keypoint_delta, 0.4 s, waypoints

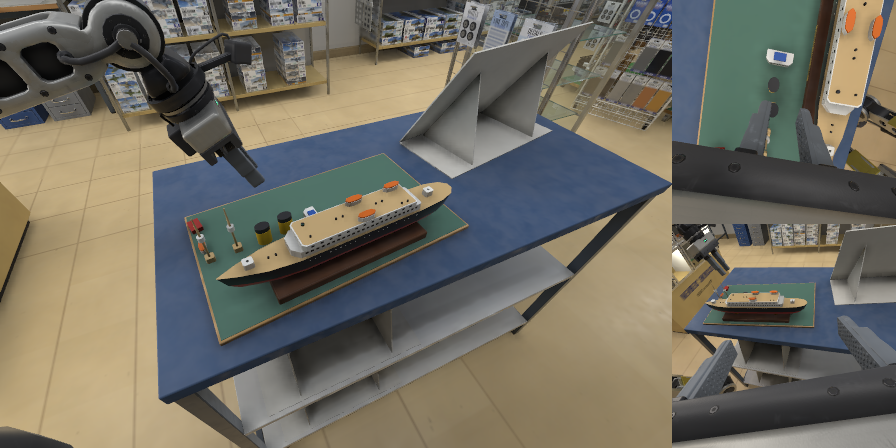R 382 115 139, -59 40 70, 74 -8 67, 110. L -127 269 370, 36 92 17, 44 -1 -90, 28. Base. Head 13 46. Camera 446, 0 72 69, 100 0 0

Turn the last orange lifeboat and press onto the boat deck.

R500500500 L453507518498496453540496462 B500500500
